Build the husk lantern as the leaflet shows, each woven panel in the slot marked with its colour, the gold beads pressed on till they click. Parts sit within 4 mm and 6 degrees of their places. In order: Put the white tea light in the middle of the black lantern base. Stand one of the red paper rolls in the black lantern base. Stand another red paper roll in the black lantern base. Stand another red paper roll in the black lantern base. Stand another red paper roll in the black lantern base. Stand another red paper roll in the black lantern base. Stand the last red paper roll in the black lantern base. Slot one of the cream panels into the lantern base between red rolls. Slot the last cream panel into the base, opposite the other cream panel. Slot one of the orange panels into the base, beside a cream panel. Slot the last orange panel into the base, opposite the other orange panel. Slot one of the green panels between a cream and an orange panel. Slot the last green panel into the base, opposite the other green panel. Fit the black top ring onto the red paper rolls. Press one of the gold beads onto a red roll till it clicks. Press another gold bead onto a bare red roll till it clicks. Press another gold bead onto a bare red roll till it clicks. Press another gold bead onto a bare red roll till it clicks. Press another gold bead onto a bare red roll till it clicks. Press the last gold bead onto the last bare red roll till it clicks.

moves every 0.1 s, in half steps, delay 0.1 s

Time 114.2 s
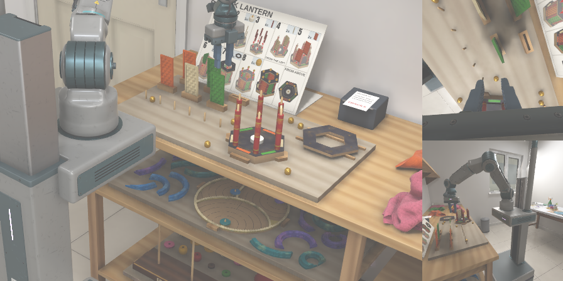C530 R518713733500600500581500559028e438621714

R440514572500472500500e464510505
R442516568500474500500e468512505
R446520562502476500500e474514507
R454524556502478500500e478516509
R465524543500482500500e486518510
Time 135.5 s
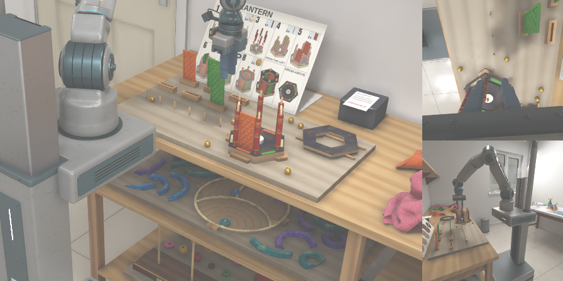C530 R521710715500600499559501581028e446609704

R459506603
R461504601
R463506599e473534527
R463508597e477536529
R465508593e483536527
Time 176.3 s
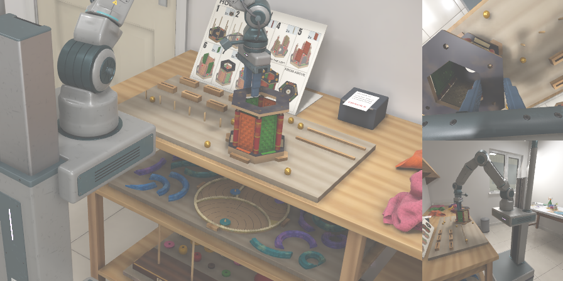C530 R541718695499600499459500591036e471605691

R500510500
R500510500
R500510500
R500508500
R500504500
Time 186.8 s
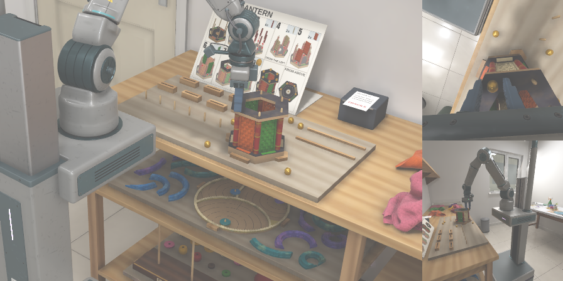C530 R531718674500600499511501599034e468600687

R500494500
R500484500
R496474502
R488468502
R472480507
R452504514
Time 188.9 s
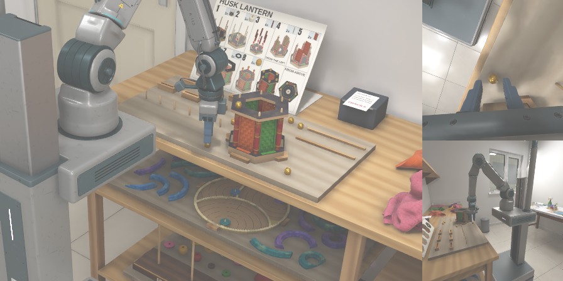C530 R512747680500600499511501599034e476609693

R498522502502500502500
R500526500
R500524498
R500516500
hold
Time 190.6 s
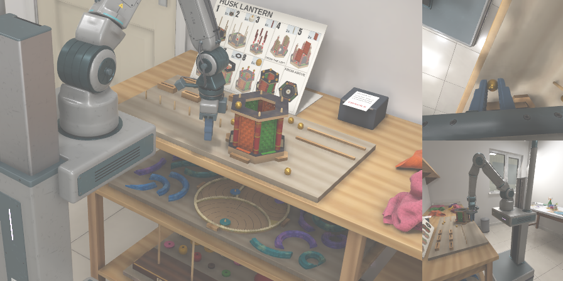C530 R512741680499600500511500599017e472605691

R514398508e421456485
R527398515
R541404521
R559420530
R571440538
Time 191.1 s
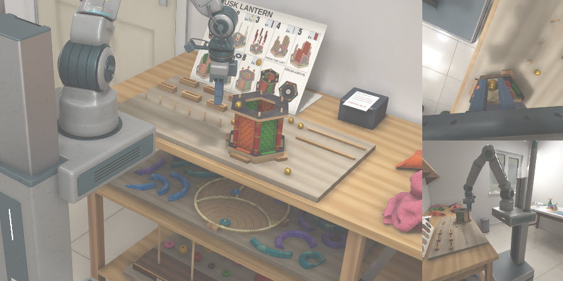C530 R521715685499600500511500599017e458597687

R567464536
R555484528
R533502517
R514512508
R502510502
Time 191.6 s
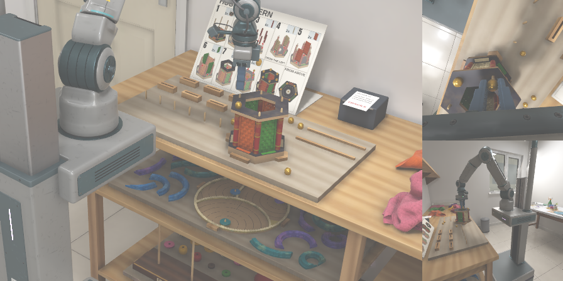C530 R533712691499600500511500599017e463601691

R500504500
hold
hold
R500508500
R500518500e506512512
R502520500
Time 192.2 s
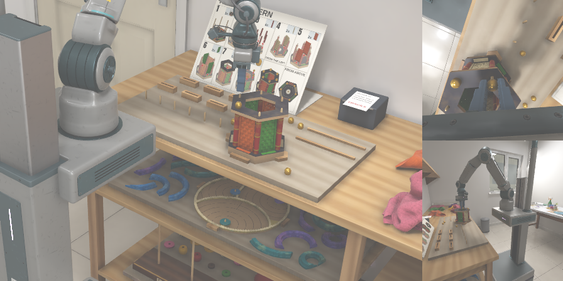C530 R533714691499600500511500599017e464602692

R500518500
R500518498
R500518500
R500516500
R500516500
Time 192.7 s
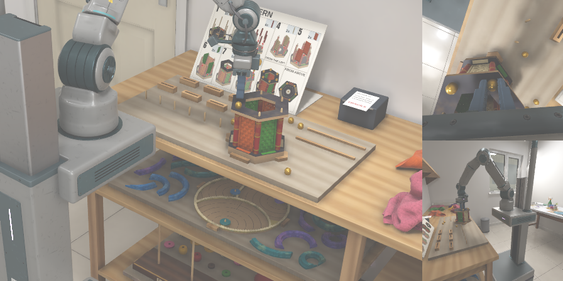C530 R533718691499600500511500599017e466604693

R500518500
R500516500
R500508500
R500502500
R500500500
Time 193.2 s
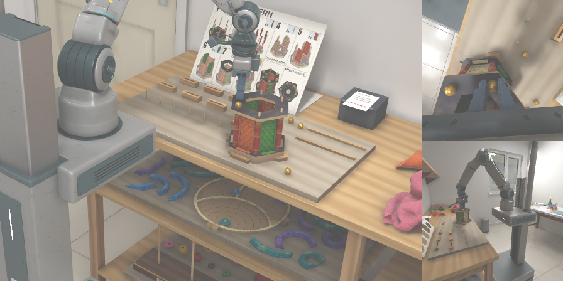C530 R533718691499600500511500599017e466604693

hold
hold
R500500500500500500518
hold
hold
hold
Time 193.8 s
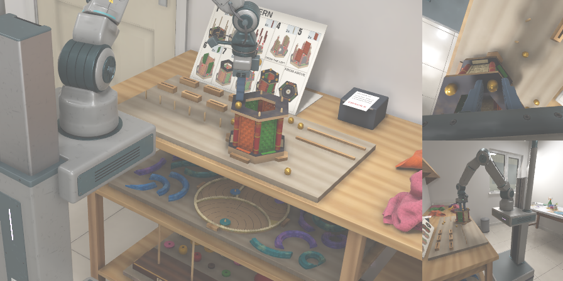C530 R533718691499600500511500599035e466604693

R500494500
R500480500
R500466506
R498458514500502500500
R497472532500506500500
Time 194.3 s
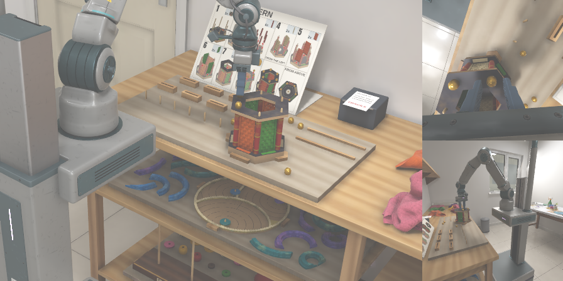C530 R533712693499600500512500599035e463601692

R498500554500510500500
R494530572500512500500e492538546
R495550578500514500500
R494564568500514500500
R498574550500510500500
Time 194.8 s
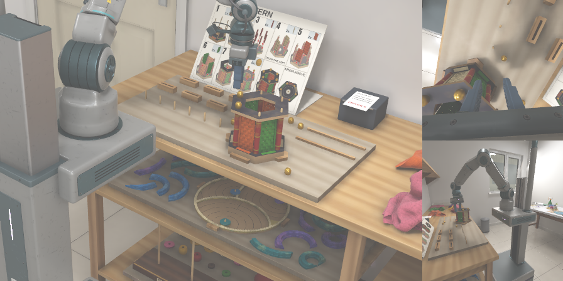C530 R532720710499600500523501597035e461611702

R499578532500506500500
R499576520500504500500
R500572512
R500570506e521542521
R500560504e517536517
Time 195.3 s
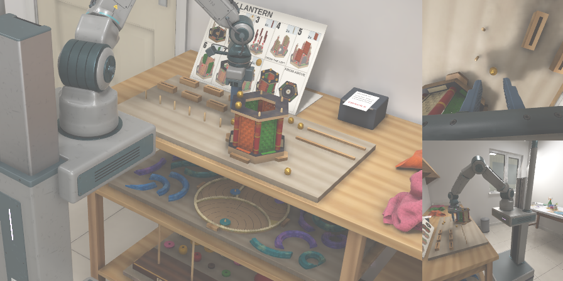C530 R532741715499600499526501596035e467624710

R500544502e514526512
R500526500
hold
hold
hold
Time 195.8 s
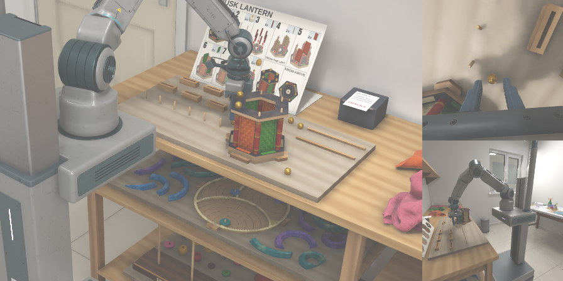C530 R532747716499600499526501596035e469627712

hold
R498512500
R498522498
R500528498
R502524500
R500514500
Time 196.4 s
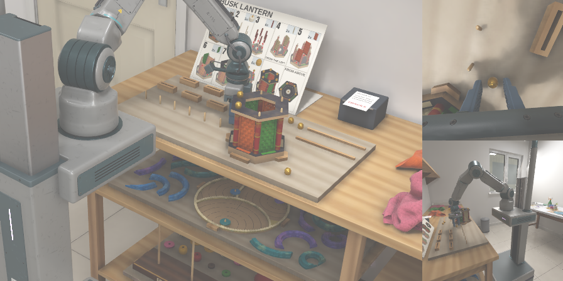C530 R532752715499600499526501596035e471630712

hold
hold
R500500500500500500466
hold
hold
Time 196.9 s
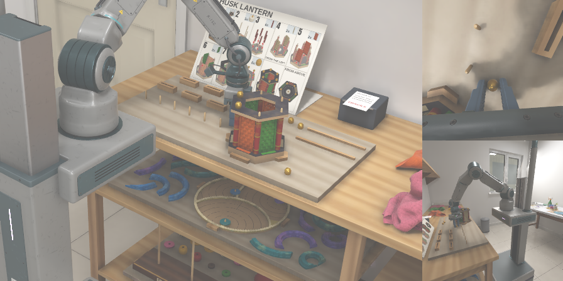C530 R532753715499600499526501596017e471631713

hold
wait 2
R500486500
R500470500
R500444500
R502420498
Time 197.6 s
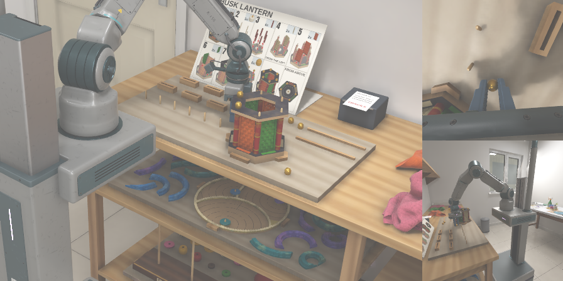C530 R532747716499600499526501597017e469626711

R502402496e463448479
R504396494e463448475
R508398492e471450471
R514406486e481456471
R521432479e495470476
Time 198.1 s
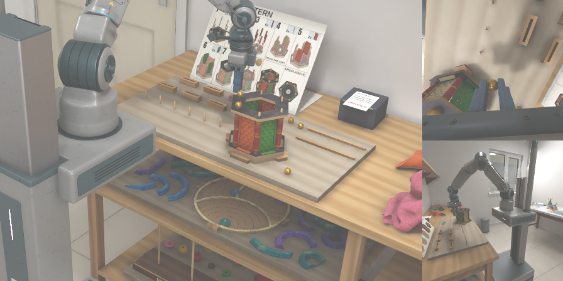C530 R534720713499600499526501597017e461613704

R529458471e511484482
R545470457e527492481
R556470446e537494479
R554478444e539498481
R545492455
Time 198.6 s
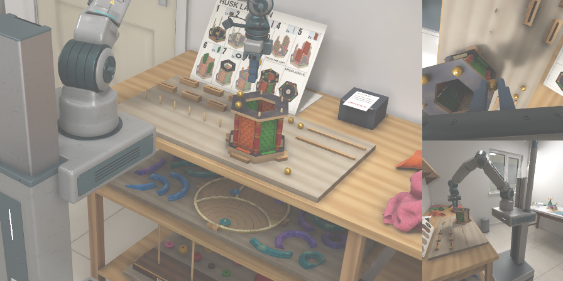C530 R545711702499600500526501596017e468610698

R527506473
R512516490
R502512498500500498500
hold
hold
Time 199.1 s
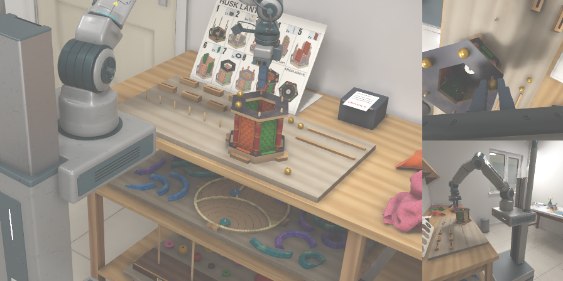C530 R549713698499600499526501597017e472611698

R500500500
R500502500
R500510500
R502516500
R502518500
R500518500
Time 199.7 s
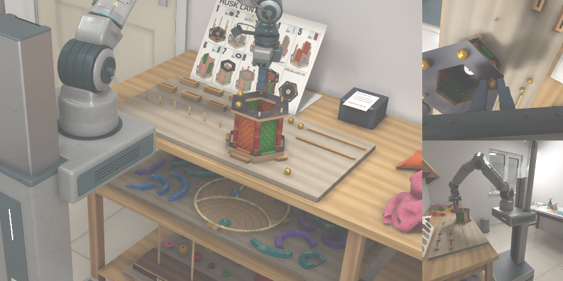C530 R549715698499600499526501596017e473613698

R498518500
R500518500
R500516500
R500518500
R500520500
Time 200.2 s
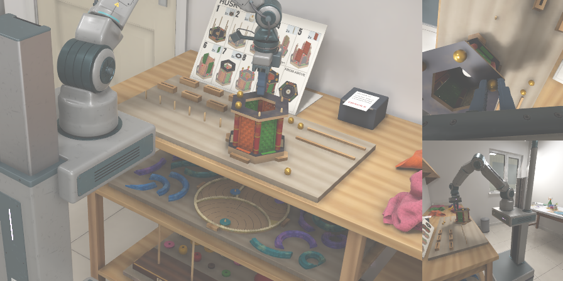C530 R549718698500600500526500596017e474614699

R500516500
R500510500
R500506500
R500504500
hold
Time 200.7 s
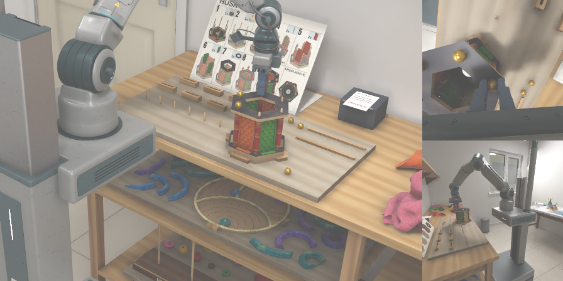C530 R549718698499600500526501597017e474614699

hold
R500500500
hold
hold
hold
R500500500500500500518
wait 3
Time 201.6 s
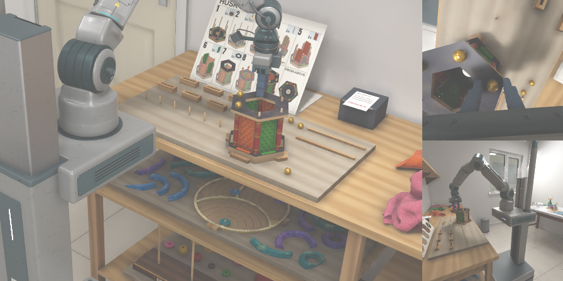C530 R549718698500600500526501597035e474613699

R500496500
R500488500
R502476502
R508464508
R521464517
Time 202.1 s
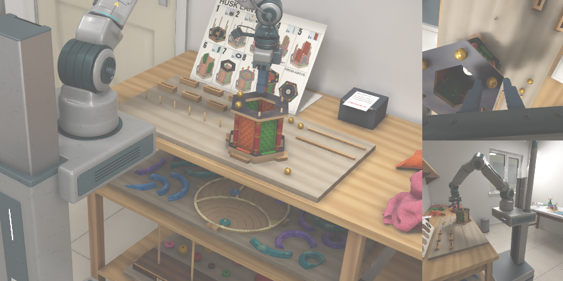C530 R550713699500600500526500596035e473612698

R537484535
R554510546500502502500
R564532556
R564546556
R558556552e553578520
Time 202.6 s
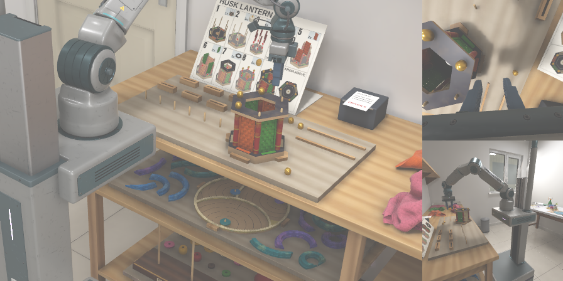C530 R564717711498600499527501596035e484624701

R552560546
R543564539
R535566529
R525568521
R517566517
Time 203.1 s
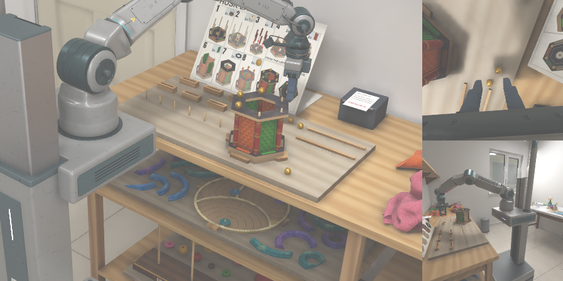C530 R575736721498600499527501596035e495643704

R510564510
R506556506500500498500
R504542502
R500526500
R500510500
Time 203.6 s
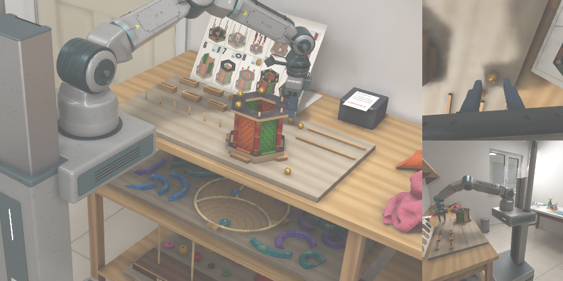C530 R576747722499600499527501596035e499652704

R500502500
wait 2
R500510500
R498522500e500518506
R498528500
R498524500
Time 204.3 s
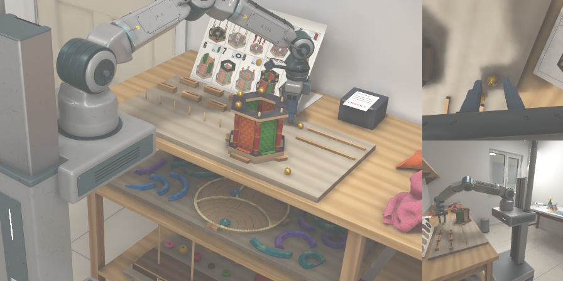C530 R576751722499600499527501596035e499655705

R500514500
hold
hold
R500500500500500500466
hold
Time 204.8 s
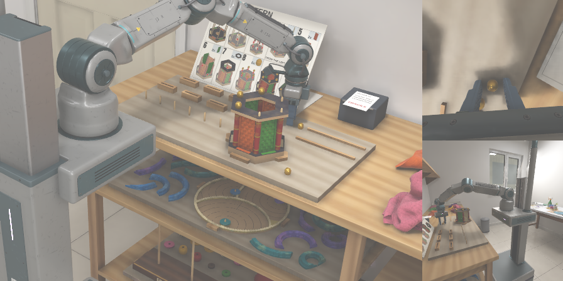C530 R576753722499600499527501596035e499656705

hold
hold
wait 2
R500488500
R500472498
R498450494
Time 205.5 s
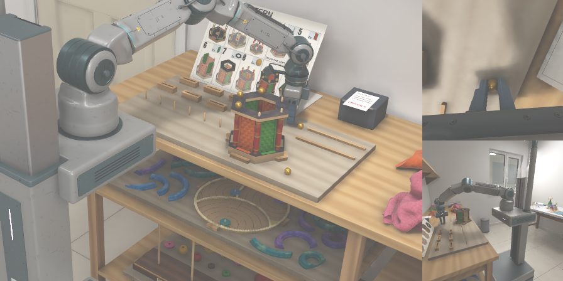C530 R576751722499600499527501596016e499654705

R494430486
R489416472
R485412456
R478418445e470426489
R474424435e468430487
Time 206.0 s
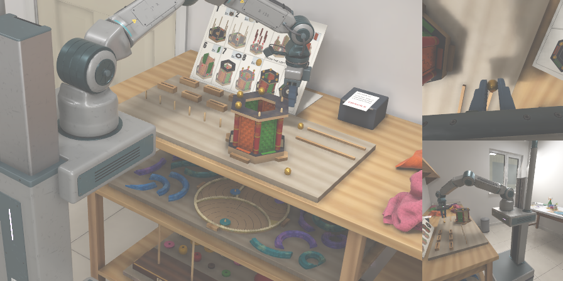C530 R573732715500600500527500596016e492636702

R472432429
R472438427
R474446427
R476454433
R480466445
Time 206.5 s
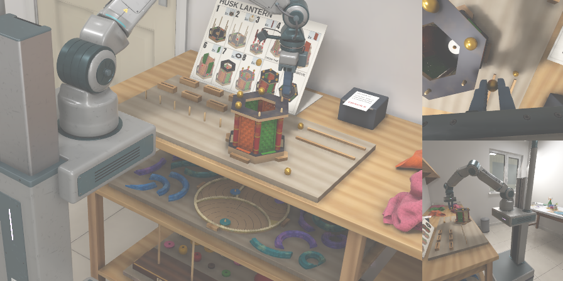C530 R565714694500600500527500596016e485618695

R483480457
R491498476
R498510490
R500512498
hold
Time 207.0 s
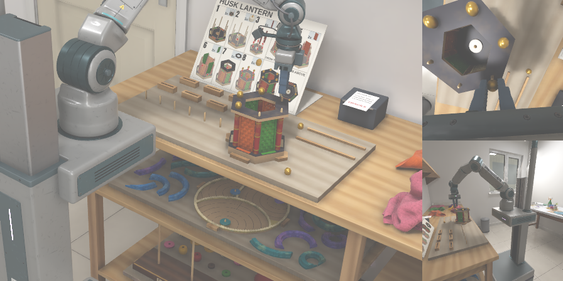C530 R563712688499600499527501596016e484615693

hold
hold
R500508500
R500516500
R500520500
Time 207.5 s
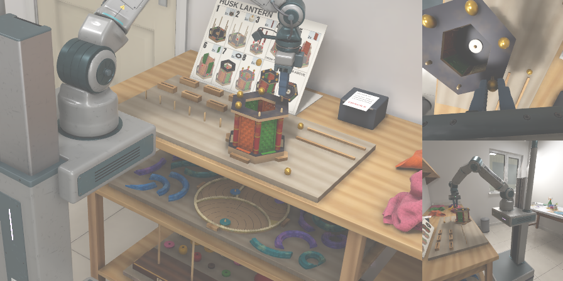C530 R563714688499600499527501596016e485616694

R500518500e504512508
R500518500
R500518500
R500516500
R500518500
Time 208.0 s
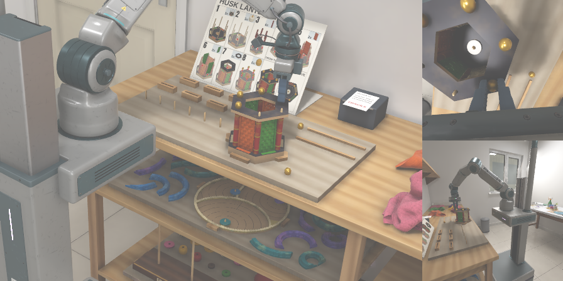C530 R563718688499600499527501596016e486618695

hold
hold
R500510500
R500504500
hold
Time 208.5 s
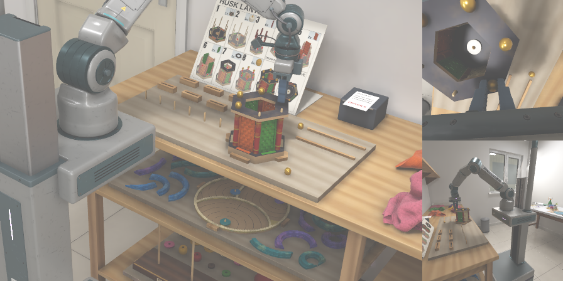C530 R563718688499600499527501596016e486618695

hold
R500500500
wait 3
R500500500500500500518
hold
hold
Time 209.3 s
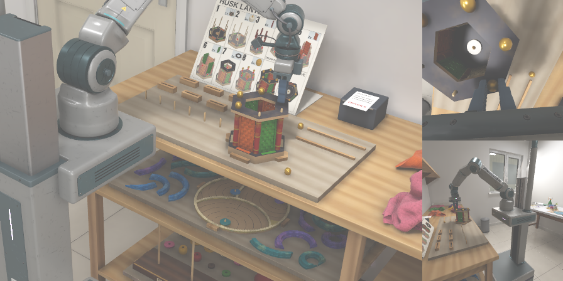C530 R563718688499600499527501596035e486618695

hold
R500496500
R500484500
R502472504
R508462512
R521470527
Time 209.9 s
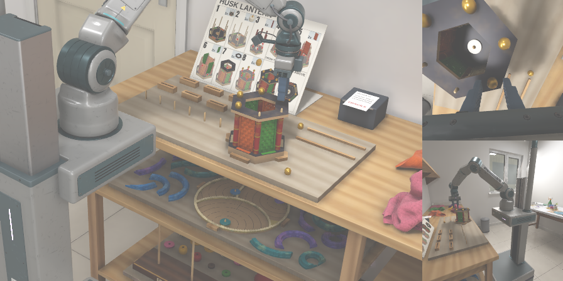C530 R563713689499600499527501596034e484616694

R538496549500502500500
R550526562
R554548570
R550562566
R542570555e541580517
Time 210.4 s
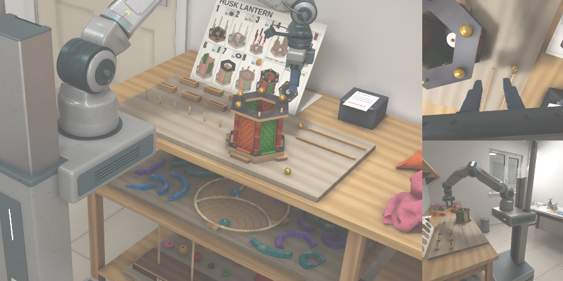C530 R576720705499600499528501596034e494631698

R535574543e536576513
R525576533e530568509
R517576523
R510572514
R506564508
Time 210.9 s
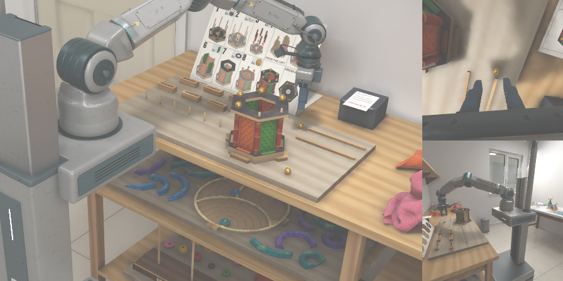C530 R582738713499600499528501596034e502649700

R504548504
R502530502
R500514500
hold
hold
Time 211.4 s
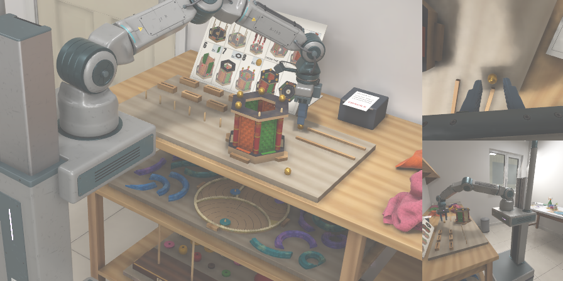C530 R583748713499600499528501596034e504653700

R498510500
R498520500
R500526500
R500524500
R500516500
